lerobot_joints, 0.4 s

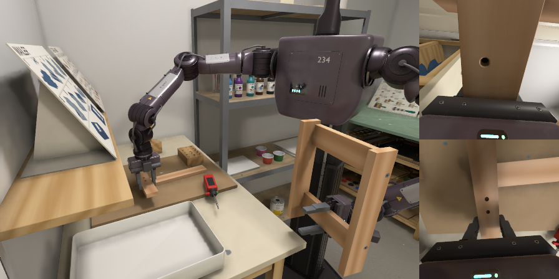R joints 90 50 -125 68 -57 12 -142, 526 -421 79, -1 0 -100, -96 28 0, 43. L joints 16 55 -104 103 72 14 -48, 362 134 128, 86 -50 4, -4 1 100, 59. Torso joints 819. Base. Camera 924 321 574, -66 -66 -36, -70 71 -1
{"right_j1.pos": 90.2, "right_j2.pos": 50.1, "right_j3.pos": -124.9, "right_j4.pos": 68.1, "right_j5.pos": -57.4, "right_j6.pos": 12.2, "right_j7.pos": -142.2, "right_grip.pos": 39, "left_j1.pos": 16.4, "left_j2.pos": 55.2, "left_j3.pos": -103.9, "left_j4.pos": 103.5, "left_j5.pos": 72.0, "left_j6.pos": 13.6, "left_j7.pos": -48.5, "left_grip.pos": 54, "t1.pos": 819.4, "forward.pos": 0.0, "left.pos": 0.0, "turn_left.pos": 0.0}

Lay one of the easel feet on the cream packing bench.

{"right_j1.pos": 90.3, "right_j2.pos": 50.2, "right_j3.pos": -124.9, "right_j4.pos": 68.5, "right_j5.pos": -57.5, "right_j6.pos": 12.0, "right_j7.pos": -142.0, "right_grip.pos": 31, "left_j1.pos": 16.8, "left_j2.pos": 55.2, "left_j3.pos": -103.8, "left_j4.pos": 103.8, "left_j5.pos": 71.4, "left_j6.pos": 12.9, "left_j7.pos": -48.9, "left_grip.pos": 45, "t1.pos": 819.6, "forward.pos": -1.6, "left.pos": 2.2, "turn_left.pos": -0.1}
